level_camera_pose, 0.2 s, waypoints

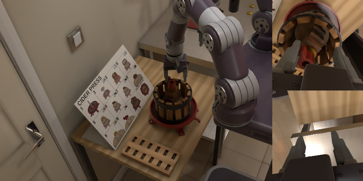R 227 967 1192, 0 100 0, -86 0 51, 55. L 57 989 1006, -1 100 0, 100 1 -5, 70. Base. Camera 1219, -9 72 69, 99 12 0
R557742548500600500414500551055 L514747501499600500600501495070 B500500500

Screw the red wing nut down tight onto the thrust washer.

L524747501499600500600501496069
